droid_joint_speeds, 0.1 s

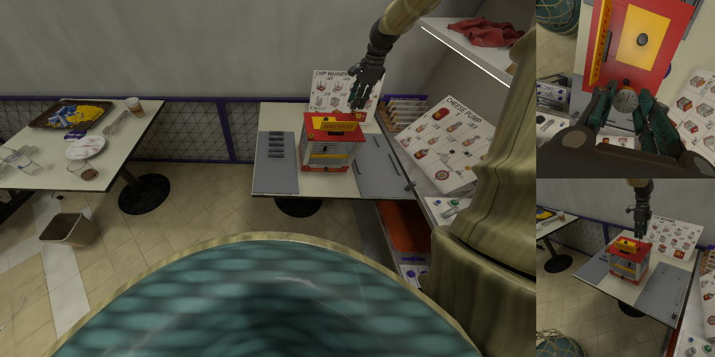R joints 140 7 -7 88 -2 -52 82, 821 -356 349, 0 -1 -100, 100 -1 0, 37. Torso joints 677. Base. Camera 123 1 765, 58 1 -81, 1 -100 0

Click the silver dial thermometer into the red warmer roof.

[-0.04, -0.01, 0.00, 0.02, 0.01, 0.06, 0.01, 1.00, 0.000, 0.000, 0.000, 0.00]
